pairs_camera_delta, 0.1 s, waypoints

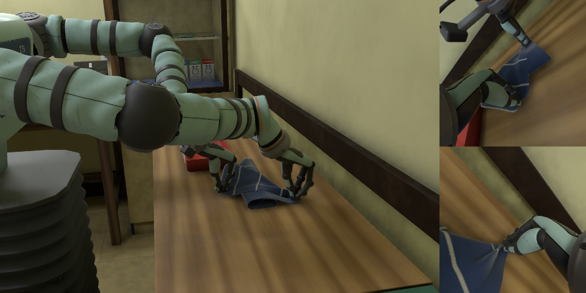R 164 97 843, 4 94 33, 99 -8 13, 0, tips 12 31 105, 20 38 104, 4 39 106. L 9 91 897, 5 94 33, -92 17 -35, 0, tips 12 -31 106, 18 -39 104, 3 -40 106. Base. Camera 1191, -3 -95 -32

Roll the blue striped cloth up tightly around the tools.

R: position x=+1 y=+0 z=+0 rotation rx=-0.3 ry=+0.3 rz=-0.2 thumb thumb_x=+2 thumb_y=+19 thumb_z=-7 index index_x=-4 index_y=-9 index_z=-4 middle middle_x=+0 middle_y=-5 middle_z=-3 | L: position x=+0 y=+4 z=+2 rotation rx=+0.1 ry=+0.0 rz=+0.0 thumb thumb_x=+2 thumb_y=-19 thumb_z=-7 index index_x=-2 index_y=+9 index_z=-4 middle middle_x=+1 middle_y=+6 middle_z=-3 | base forward=+0 left=+0 turn_left=+0.0
